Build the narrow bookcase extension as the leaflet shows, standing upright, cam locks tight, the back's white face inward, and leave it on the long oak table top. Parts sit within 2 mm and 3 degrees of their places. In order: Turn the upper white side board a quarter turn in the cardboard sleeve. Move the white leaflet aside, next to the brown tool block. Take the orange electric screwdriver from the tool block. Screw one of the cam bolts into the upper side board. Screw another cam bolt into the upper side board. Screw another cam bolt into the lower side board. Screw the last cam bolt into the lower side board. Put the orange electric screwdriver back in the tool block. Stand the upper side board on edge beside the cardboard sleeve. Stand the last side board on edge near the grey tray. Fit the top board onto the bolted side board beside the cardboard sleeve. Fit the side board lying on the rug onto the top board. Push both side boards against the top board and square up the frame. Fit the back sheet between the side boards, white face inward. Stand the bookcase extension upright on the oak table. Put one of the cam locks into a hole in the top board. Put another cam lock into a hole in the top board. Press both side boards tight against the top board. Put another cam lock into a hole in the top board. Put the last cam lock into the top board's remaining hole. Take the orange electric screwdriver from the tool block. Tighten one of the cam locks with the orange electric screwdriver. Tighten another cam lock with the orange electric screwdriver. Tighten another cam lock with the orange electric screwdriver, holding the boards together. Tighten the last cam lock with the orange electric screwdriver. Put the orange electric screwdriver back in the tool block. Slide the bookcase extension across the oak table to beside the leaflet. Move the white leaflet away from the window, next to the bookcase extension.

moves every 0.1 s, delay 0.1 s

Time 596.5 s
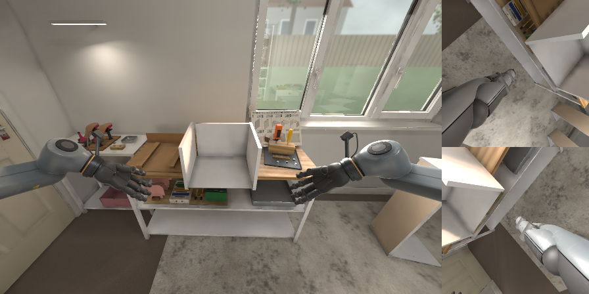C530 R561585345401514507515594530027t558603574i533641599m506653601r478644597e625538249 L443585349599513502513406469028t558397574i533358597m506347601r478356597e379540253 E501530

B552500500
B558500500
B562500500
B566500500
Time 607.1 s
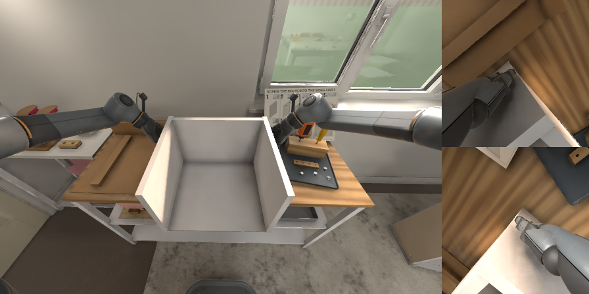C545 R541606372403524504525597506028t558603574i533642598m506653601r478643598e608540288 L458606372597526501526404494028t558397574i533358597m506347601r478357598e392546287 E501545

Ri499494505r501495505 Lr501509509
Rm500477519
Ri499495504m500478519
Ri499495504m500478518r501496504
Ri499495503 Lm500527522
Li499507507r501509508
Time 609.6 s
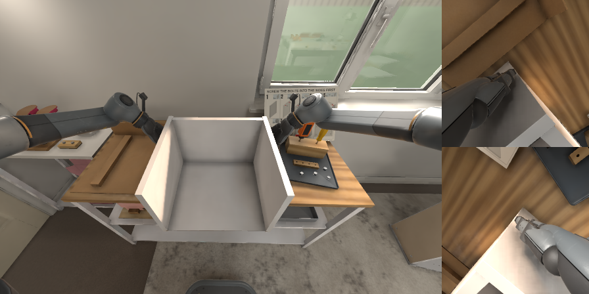C545 R541606372403524504525597506029t558603574i533642597m506654600r478644597e608540288 L458605372597526501526404494028t558397574i533357597m506346601r478356598e392546287 E501545

Lr501506506
Ri499495505
Ri499496505m500470523
Rr501495505 Lm500531524r501506507
Lr501507508
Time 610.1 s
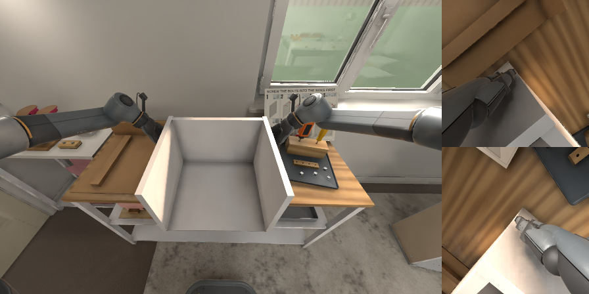C545 R541606372403524504525597506029t558603574i533643597m506654600r478644597e608540288 L458606372597526501526404494028t558397574i533357596m506346600r478356597e392546287 E501545

Li499506507r501507507
Ri499496504m500470523r501496504
Ri499495505 Lr501506507
Ri499496504 Li499506506
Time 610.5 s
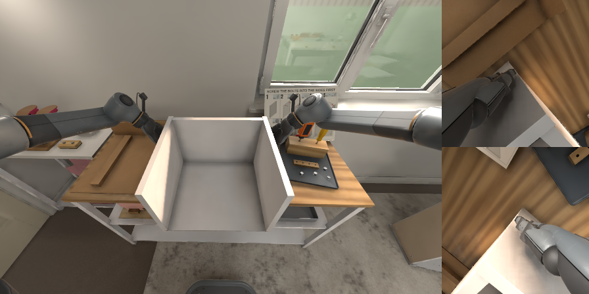C545 R541606372403525504525597506028t558603574i533643597m506653601r478644597e608540288 L458605372597526501526404494028t558397574i533357597m506346601r478356597e392546287 E501545

Ri499497503 Lr501506507
Ri499496503 Lr501505506
Ri499496504r501496505 Lr501506506
hold
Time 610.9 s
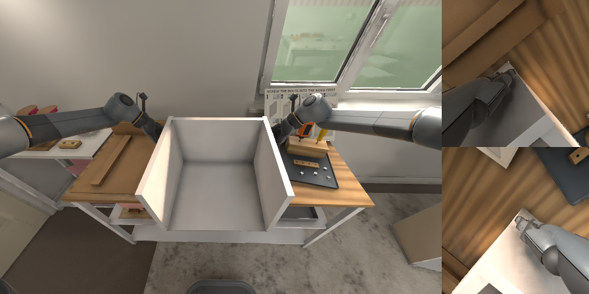C545 R541606372403525504525597506028t558603574i533642596m506653601r478644597e608540288 L458605372597526501526404494028t558397574i533357596m506346600r478356597e392546287 E501545

hold
Ri499495505r501496504 Lr501505505
Ri499496504 Lr501506506
hold
Lr501506506
Rr501497504
Lm500532524
Ri499496505
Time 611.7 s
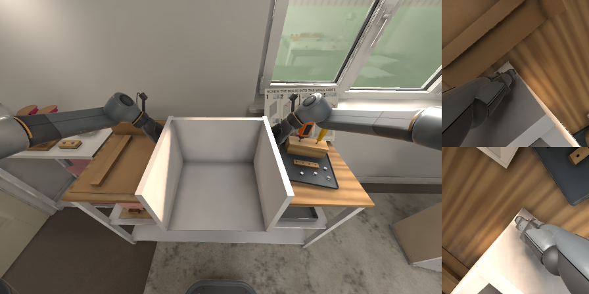C545 R541606372403525504525597505028t558603574i533642596m506653601r478644597e608540288 L458606372597526501526404494028t558397574i533357596m506346600r478356597e392546287 E501545

Rr501497503
Rr500498502
hold
Rr501497503
Lr501505505
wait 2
Lr501505506
Lr501506506
Lr501505506
hold
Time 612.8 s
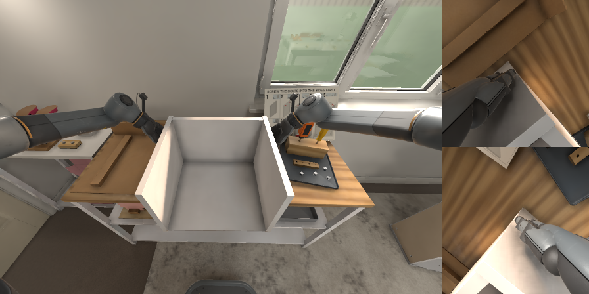C545 R541606372403525504525597506029t558603574i533643597m506654601r478644597e608540288 L458605372597526501526404494028t558397574i533357596m506346600r478356597e392546287 E501545

hold
hold
hold
Lr501505505
hold
Rr500498503
hold
hold
Rr500498502
Rr501497503
hold
Ri499496504
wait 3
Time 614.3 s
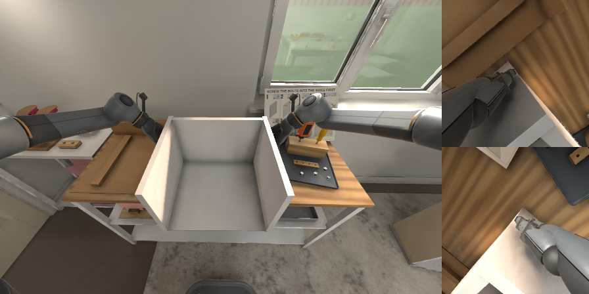C545 R541606372403524504525597506029t558603574i533643596m506654600r478644597e608540288 L458606372597526501526404494028t558397574i533357596m506346600r478356597e392546287 E501545

Ri499496505
hold
Lr501504505
hold
Rr500498503
R479498496 L524498495
Ri499496504 L525498495
R478498495r501495505 L526498495
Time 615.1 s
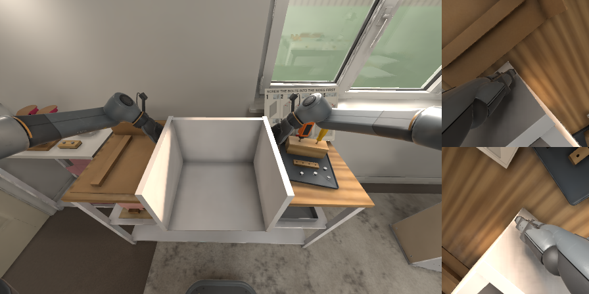C545 R541606372403525504525597505029t558603574i533643596m506654600r478645597e608540288 L458605372597526501526404494029t558397574i533357596m506346600r478356597e392546287 E501545

Rr501494506 Li499506507r501504504
Rr501495505 L526498495i499506507
R478498495r501497502 Li499506507
hold
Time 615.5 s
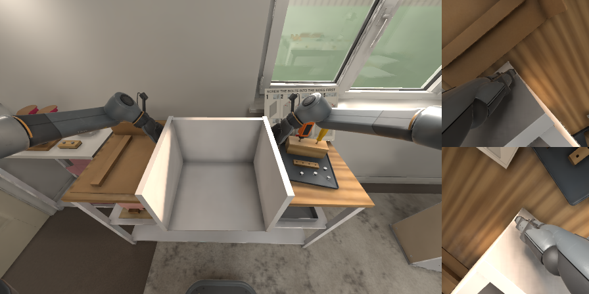C545 R541606372403525504525597506029t558603574i533643596m506654600r478644597e608540288 L459605372596526501526404494029t558397574i533357596m506346600r478355596e392546287 E501545

Lr501505505
Ri499495506r501497504 Li499507507
Ri499495506r501497504
hold
Lr501505506
Ri499494506
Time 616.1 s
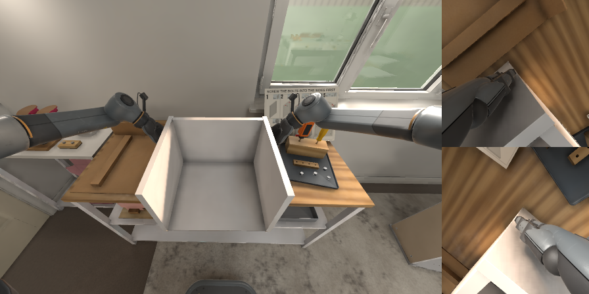C545 R540606372403525504526597506029t558603574i533644596m506654599r478645596e608540288 L459606372596526501526404494029t558397574i533357596m506346600r478355596e392546287 E501545

R478498496r501496505 L526498495
R477496497i499494507 L527496497499502486500
R477493499500498513500i499494507 L527493499500502486500
R478489502502498513500 L526489502501502485500i499507508r501506506
R478483506503498513500 L527483507502503485500
